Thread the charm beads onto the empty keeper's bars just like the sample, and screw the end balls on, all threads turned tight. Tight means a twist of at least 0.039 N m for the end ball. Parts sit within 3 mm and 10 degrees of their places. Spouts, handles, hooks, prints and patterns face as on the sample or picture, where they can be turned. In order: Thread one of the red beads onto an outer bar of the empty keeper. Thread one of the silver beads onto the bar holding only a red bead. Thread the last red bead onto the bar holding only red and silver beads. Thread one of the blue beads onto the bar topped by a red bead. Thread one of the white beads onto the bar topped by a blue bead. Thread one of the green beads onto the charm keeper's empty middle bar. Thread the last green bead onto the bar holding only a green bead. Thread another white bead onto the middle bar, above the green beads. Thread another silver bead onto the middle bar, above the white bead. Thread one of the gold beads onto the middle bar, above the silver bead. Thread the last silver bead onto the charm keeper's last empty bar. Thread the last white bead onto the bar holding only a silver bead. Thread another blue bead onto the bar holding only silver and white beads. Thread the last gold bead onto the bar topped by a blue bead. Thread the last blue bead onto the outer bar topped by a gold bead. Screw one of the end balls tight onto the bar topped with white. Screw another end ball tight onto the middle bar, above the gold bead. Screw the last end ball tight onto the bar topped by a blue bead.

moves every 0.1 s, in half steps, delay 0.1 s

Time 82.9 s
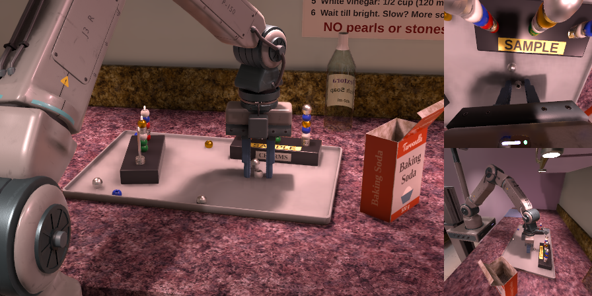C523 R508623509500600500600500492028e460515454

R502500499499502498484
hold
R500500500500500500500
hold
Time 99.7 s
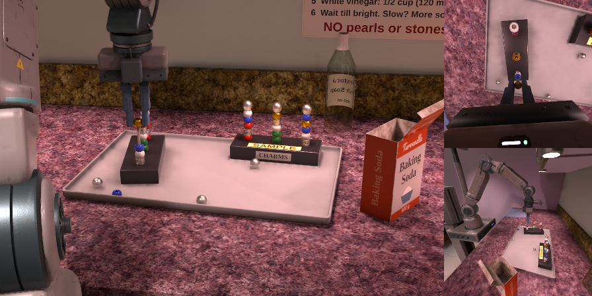C523 R456599510500600500600500504016e434497436

R500524500
R500528500e494508513
R502528499e494510513
R500520500e496506509
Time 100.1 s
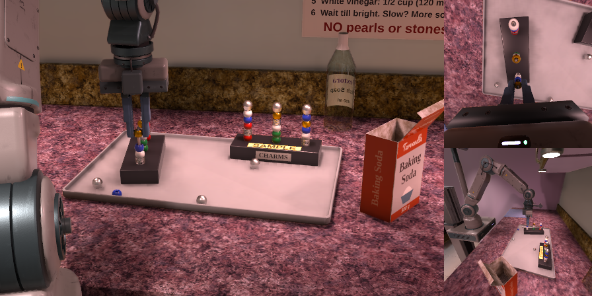C523 R456604510500600500600500503016e434499438

R500510500501500502513
hold
hold
R500500500
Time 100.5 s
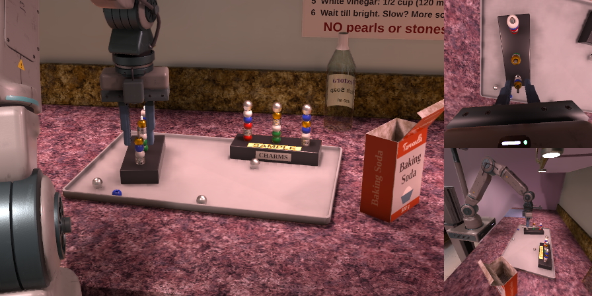C523 R456607510500600500600500503029e433500439

R500498500
R500486500
R499472498
R497466490500502500500
R492472479500504500500
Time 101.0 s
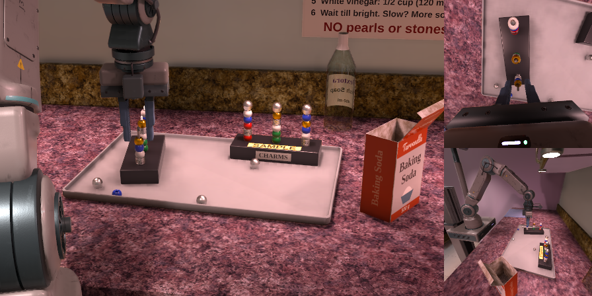C523 R456604510500600500600500504029e433499438

R482504459500514500500
R476536440500526500500
R473558435500532500500
R474562441500532500500
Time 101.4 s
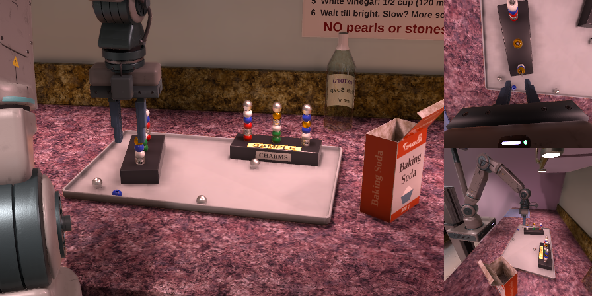C523 R453604502500600501600500493029e432495432

R482550459498522501500
R491534477
R497518490500502500500
hold
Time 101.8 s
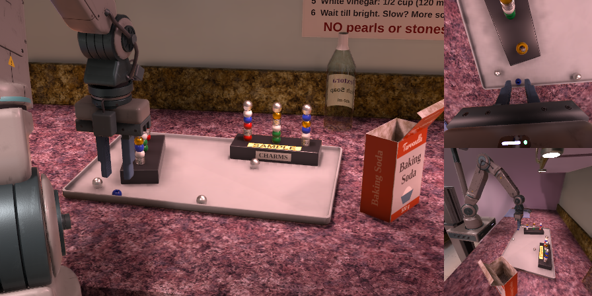C523 R449615492500600500597500477029e430495431

hold
hold
R502514499
R502528499
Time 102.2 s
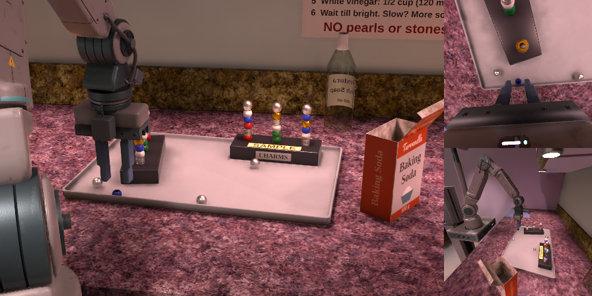C523 R449616492500600501597500476029e430495431

R500530500
R500524500
R500514500
R500508500
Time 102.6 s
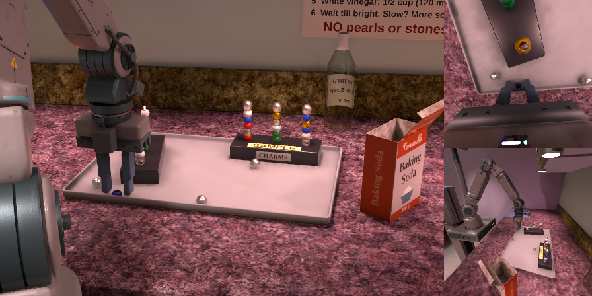C523 R449621492500600500597500476029e430497435

R500504500
hold
hold
R500500500500500500484
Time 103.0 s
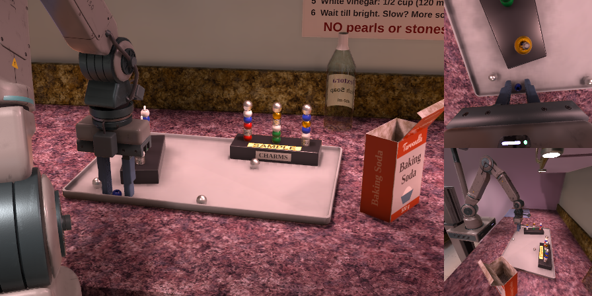C523 R449623492500600501597500477029e430498436

hold
hold
hold
R500492500
R500476500498500501495
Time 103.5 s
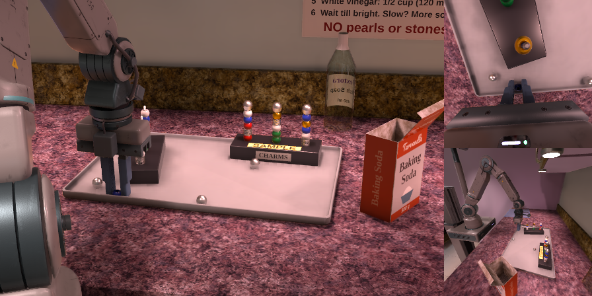C523 R449623492500600501597500477016e430498436

R502452503
R505426513
R511412526
R519410543e499490482
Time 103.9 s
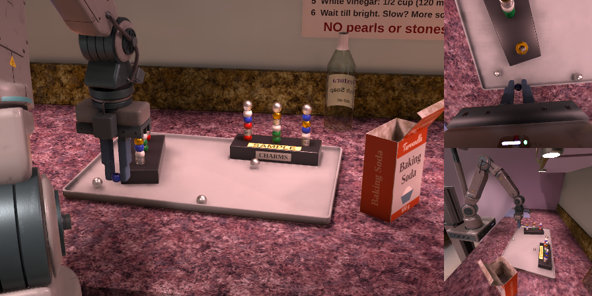C523 R449613493499600500597501477016e431495430

R525418557499500498500
R527432568
R525456562
R518482545
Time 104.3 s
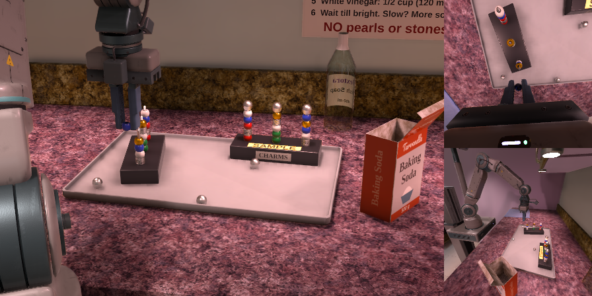C523 R454595505500600500597500477016e431494430

R509498527
hold
R501500502
hold
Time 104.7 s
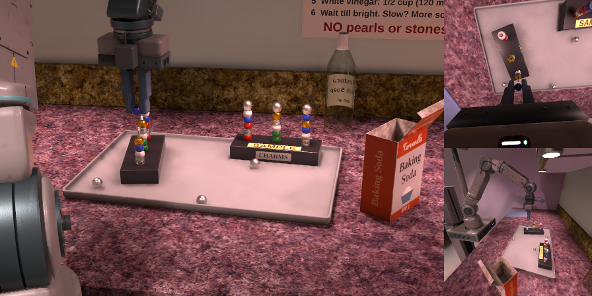C523 R456593511500600499597500477016e432497435

hold
R502512499
R502522499
R502526499
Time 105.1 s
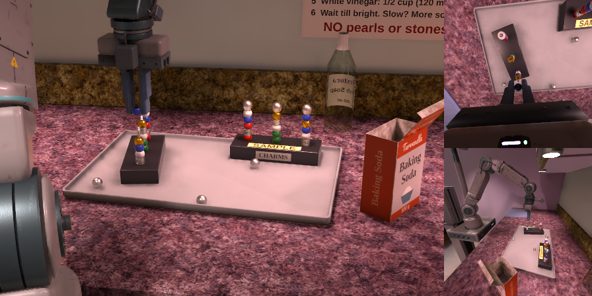C523 R457593511500600500597500477016e432497435

R500522500
R500518500
R500518500
R500522500
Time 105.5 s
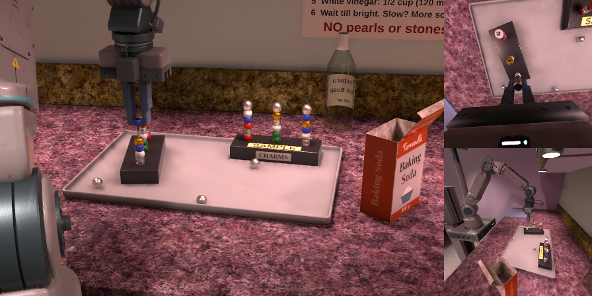C523 R457598511500600500597500477016e431499437

R500526500
R500520500
R500510500500502500513
hold
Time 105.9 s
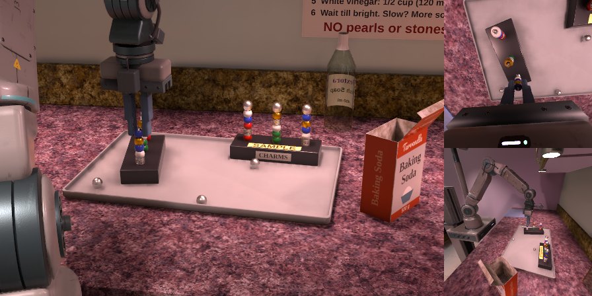C523 R457603511500600499597500477016e431500439

hold
R500486500
R499472498502496499500
R489462493502482499500
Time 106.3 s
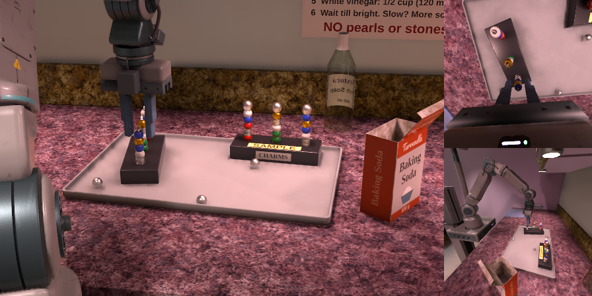C523 R457603511500600499597500476029e431500439

R475462485500462500500
R463482478498436501500
R457506475498416501500
R458522476500406500500
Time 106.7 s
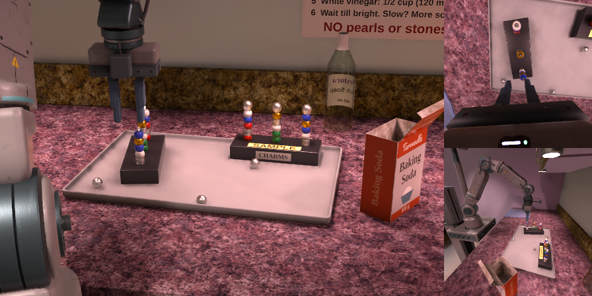C523 R452596508500600500600500504029e432496433

R463528478500404500500
R469534479500404500500
R472540484500406500500e503502505
R473550486500408500500e504508514
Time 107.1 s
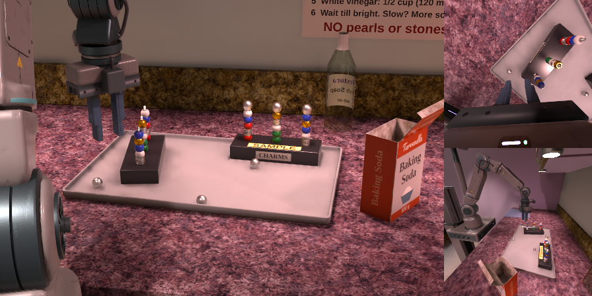C523 R443602503500600500573500569029e434494430

R476558487498416501500e505512520
R488550491498446501500
R493536497500474500500
R497518499
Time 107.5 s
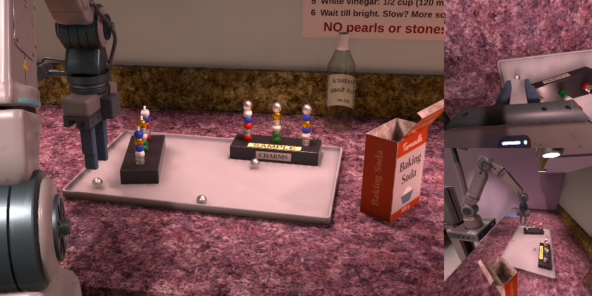C523 R439613501500600500524500597029e435496434

hold
hold
hold
hold
R499514498
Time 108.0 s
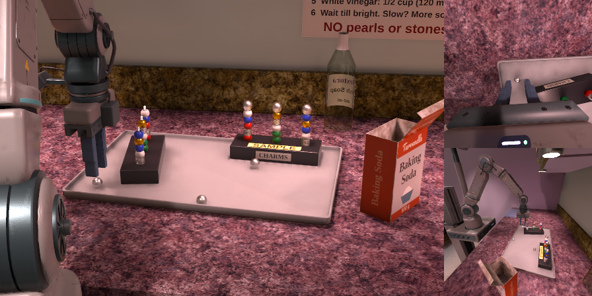C523 R438615501500600500520500598029e435497435

R499528498
R499530498
R500524500
R502516499
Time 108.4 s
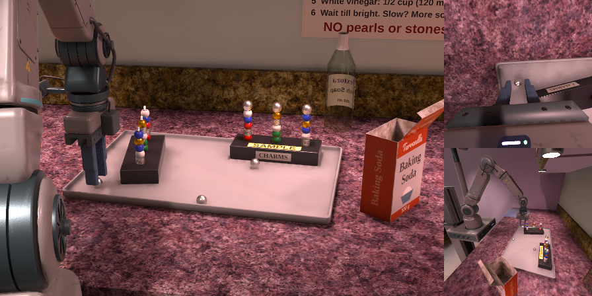C523 R438620500500600500520500598029e435499438

R500508500501500502484
R500502500
R500500500500500500500
hold
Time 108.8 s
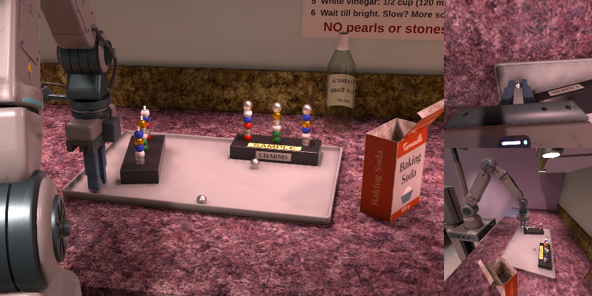C523 R438622500500600500520500598017e435500439

R500498500500500500494
R500488500
R501472502500498500500
R507450515500486500500
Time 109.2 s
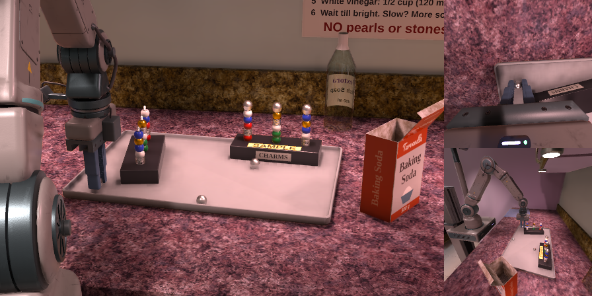C523 R438621500500600500520500598017e435499438

R517432532500470500500
R525428550500444500500
R532432560500424500500
R532442565500412500500
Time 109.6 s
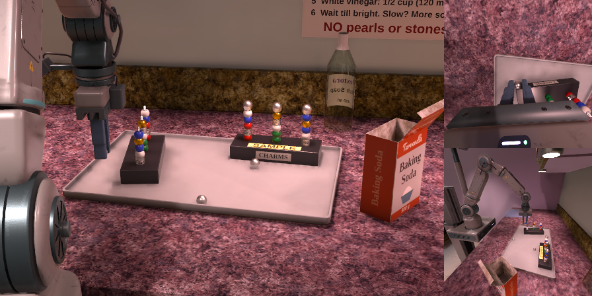C523 R441608507500600500496500600017e439497435

R533448567500406500500
R533452571500406500500
R535456574500410500500e529532541
R536466576500426500500
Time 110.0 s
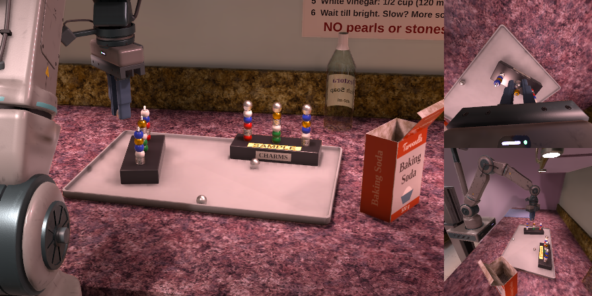C523 R448596521500600500434500575017e446501441

R533476571500446500500
R525494550502470499500
R514508527
R506510510500498500500
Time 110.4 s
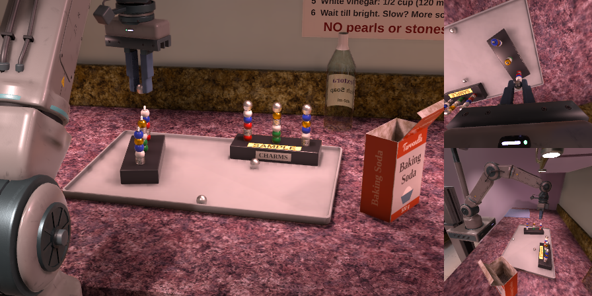C523 R455591536500600500409500542017e451510450

R502504503
hold
hold
hold
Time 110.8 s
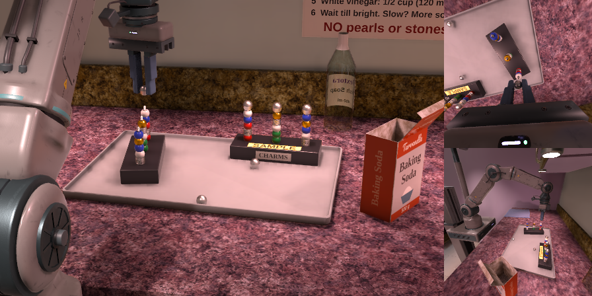C523 R456592537500600500409500541017e452511452

hold
R497512499
R497524499
R498526501
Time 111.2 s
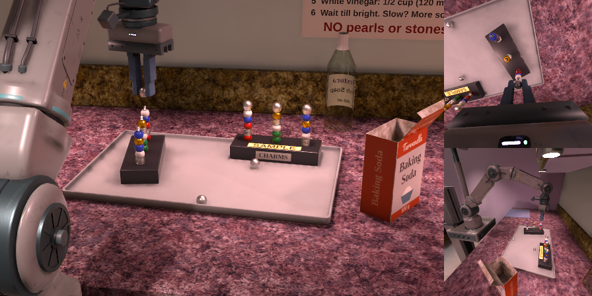C523 R456594537500600500409500541017e452511452

R500520500
R499516498
R500514500
R500512500
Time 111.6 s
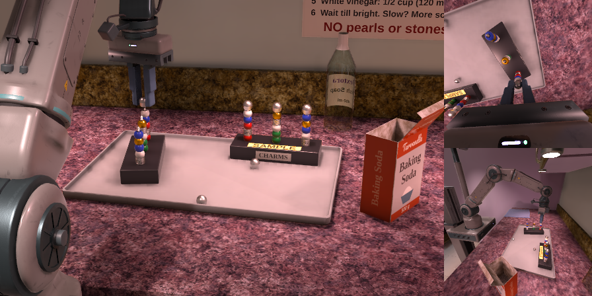C523 R456598537500600500409500541017e452512453

R500512500500502500500
R499506498500514500500
R499506498500532500500
R499506498500556500500
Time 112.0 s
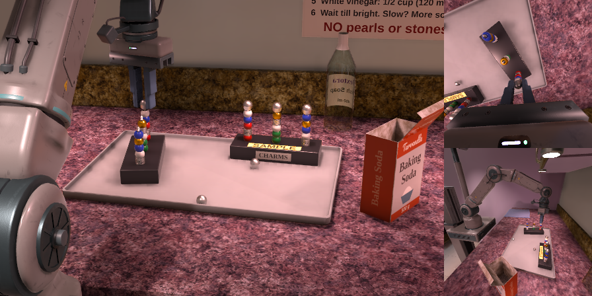C523 R456599537500600500412500547017e452513453

R499506498500576500500
R499506498500596500500
R497506499500612500500
R497506499500618500500e465502504
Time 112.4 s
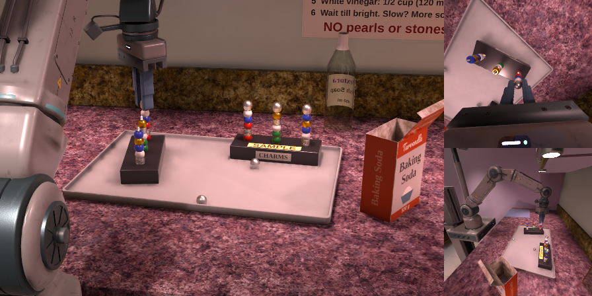C523 R456599537500600500455500590017e449512454

R497506499500618500500
R497506499500618500500
R497506499500618500500
R497506499500618500500
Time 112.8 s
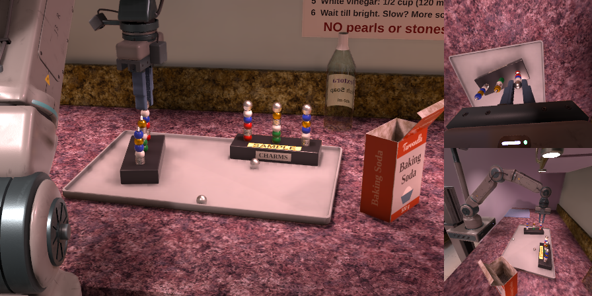C523 R456599537500600500540500591017e442513454

R497506499500618500500e466508506
R497506499500618500500
R498506501500620500500
R498506501500620500500
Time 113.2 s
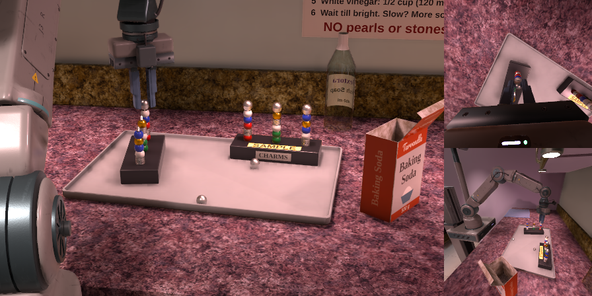C523 R456599537500600500596500527017e436514455

R498506501500618500500
R498506501500618500500
R498506501500618500500e465514507
R498506501500618500500
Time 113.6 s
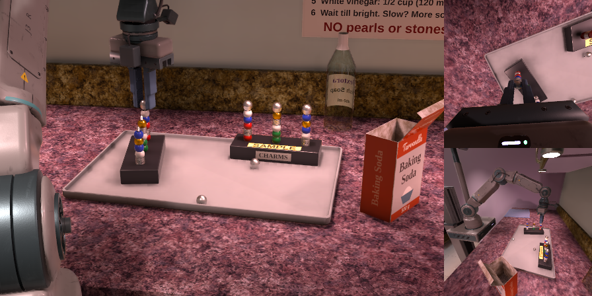C523 R456599537500600500582500443017e430516456

R498506501500618500500
R500506500500618500500
R500506500500618500500
R500506500500620500500e468522510
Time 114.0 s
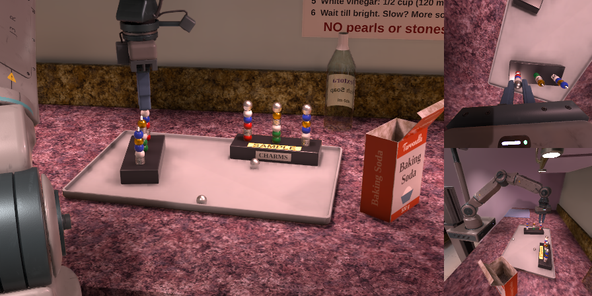C523 R456599537500600500509500400017e424519458

R500506500500620500500
R497506499500618500500
R497506499500618500500
R497506499498618501500
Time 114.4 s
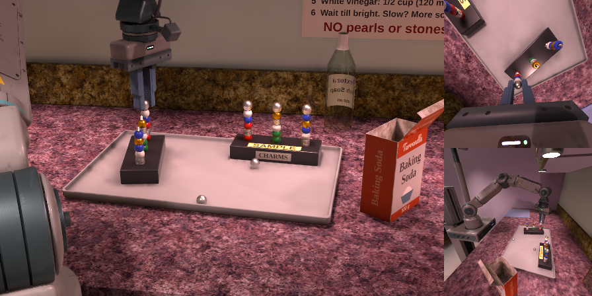C523 R456599537500600501429500430017e418523459

R499504498498616501500e474528511
R499504498500600500500
R499504498500582500500
R499504498498558501500
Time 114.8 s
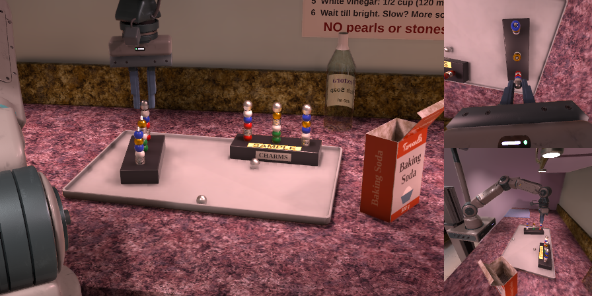C523 R456599537500600501400500500017e413527461

R499504498498536501500
R499504498500518500500
hold
R499504498498502501500
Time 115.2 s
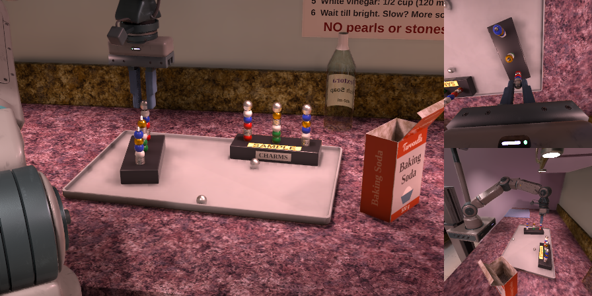C523 R456599537500600501403500524017e412529462

hold
hold
R499504498500500500510
R499504498500494500508
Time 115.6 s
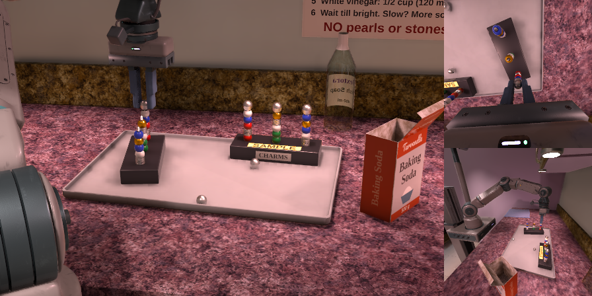C523 R456599537500600500403500524017e412529462

R500502500500462500500
R501496502500426500500
R501494502500402500500
R500498500500392500500e517484494
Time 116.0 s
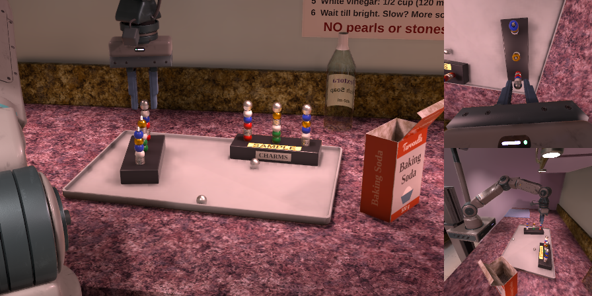C523 R456600537500600500401500487025e413527461

R500500500500388500500
R499500498500386500500
R500498500500386500500
R500500500500388500500
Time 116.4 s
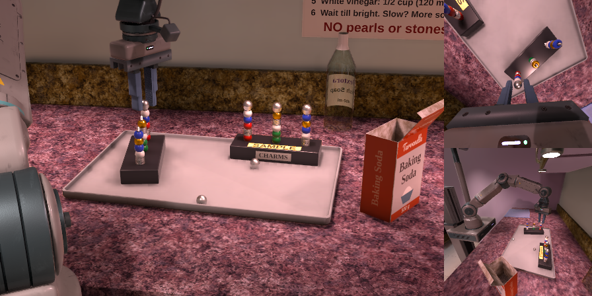C523 R456599537500600500444500417025e418523459

R500500500500388500500e520484495
R500500500500388500500
R500500500500388500500
R500500500500388500500
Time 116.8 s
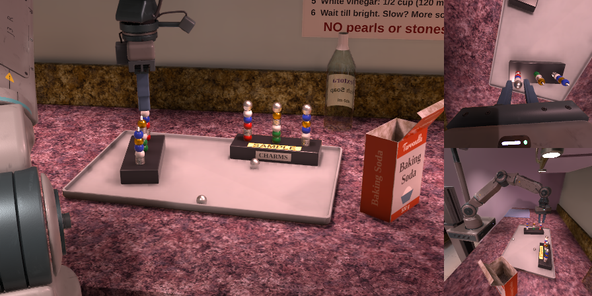C523 R456600537500600500525500403025e423519458

R502500499500388500500
R500500500500388500500
R500500500500388500500e523492496
R500498500500388500500
